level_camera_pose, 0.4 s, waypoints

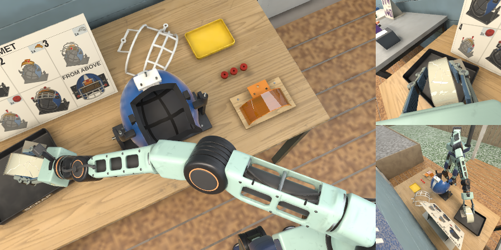R -475 1138 248, -80 57 16, 20 1 98, 66. Base. Camera 1976, 0 95 31, 100 0 0
R381785312420557516520501598066 B500500500

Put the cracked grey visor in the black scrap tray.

R379790313420558516521501598057
